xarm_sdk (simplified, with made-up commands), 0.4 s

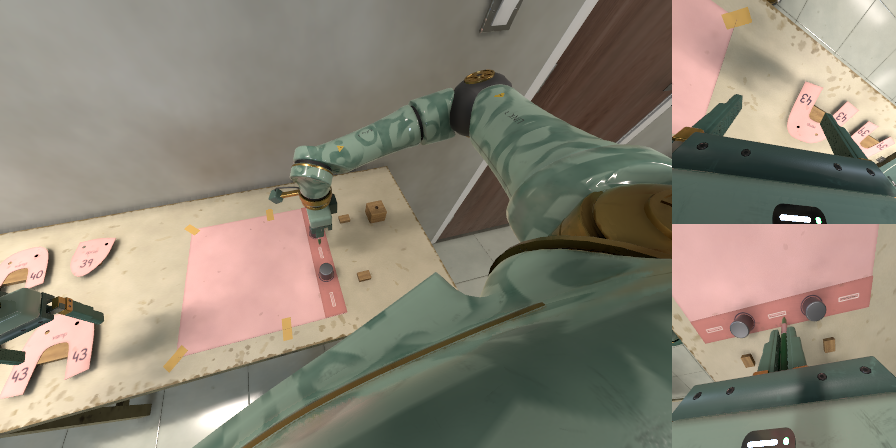R 422 -189 99, 1 0 -100, 94 -33 1, 10. L 458 339 139, 0 0 -100, 0 100 0, 110. Base. Head -33 54. Camera 115 -39 599, 49 -32 -81, -55 -84 0
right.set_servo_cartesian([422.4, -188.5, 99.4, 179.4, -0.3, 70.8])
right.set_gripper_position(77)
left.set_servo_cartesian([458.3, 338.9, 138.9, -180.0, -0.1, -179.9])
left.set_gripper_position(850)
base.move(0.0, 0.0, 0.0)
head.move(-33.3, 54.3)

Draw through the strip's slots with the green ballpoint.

right.set_servo_cartesian([422.0, -186.8, 90.8, 179.5, -0.4, 70.8])
right.set_gripper_position(0)
left.set_servo_cartesian([458.1, 338.4, 139.2, -180.0, 0.0, -180.0])
base.move(0.0, 0.1, 0.0)
